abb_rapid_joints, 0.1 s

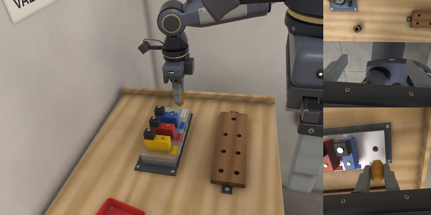R joints -5 48 7 54 -25 82 10, 613 -187 100, 0 0 -100, 7 -100 0, 23. L joints -35 4 -7 79 -18 105 25, 358 178 329, 0 0 -100, 0 -100 0, 110. Torso joints 477. Base. Camera 404 423 540, 32 -74 -60, -94 -33 -10
T_ROB_R: MoveAbsJ [-4.5,48.2,7.0,54.2,-25.4,82.3,9.7], vmax, fine, tool0;
T_ROB_R: g_MoveTo 22.9;
T_ROB_L: MoveAbsJ [-35.1,4.4,-7.1,79.2,-17.8,105.3,24.5], vmax, fine, tool0;
T_ROB_L: g_MoveTo 110.0;
Set_torso [477.4];
Set_base [0.0,0.0,0.0];

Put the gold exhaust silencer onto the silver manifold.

T_ROB_R: MoveAbsJ [-4.9,51.7,6.8,48.5,-25.5,83.9,8.8], vmax, fine, tool0;
T_ROB_R: g_MoveTo 0.2;
Set_base [-0.1,-0.1,0.0];
